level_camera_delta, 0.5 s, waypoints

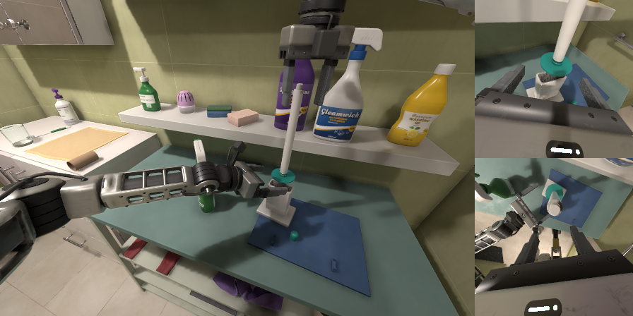R 136 93 364, 0 100 -2, 99 0 14, 62. L 99 334 397, 84 36 41, 44 -2 -90, 108. Base. Camera 513, 0 55 84, 100 0 0

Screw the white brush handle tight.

R500500500500500500500 L517542494482481522500 B500500500
